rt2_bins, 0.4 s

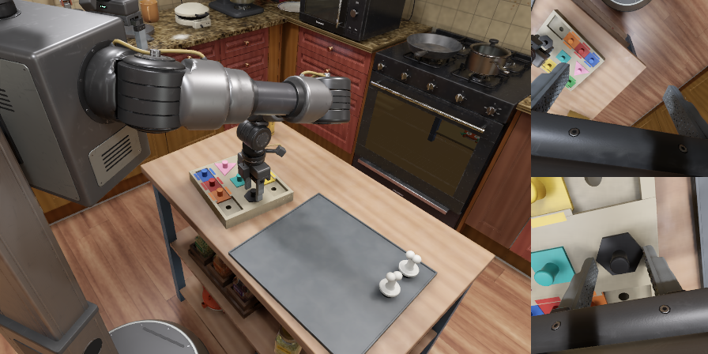R 438 -266 62, 0 0 -100, -55 -83 0, 54. L 315 15 490, 0 0 -100, 0 100 0, 110. Base. Camera -353 -615 832, 72 28 -64, 38 -92 2

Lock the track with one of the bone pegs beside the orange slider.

0 127 124 147 128 128 130 130 128 128 128 128 128 128 0 128 128 128
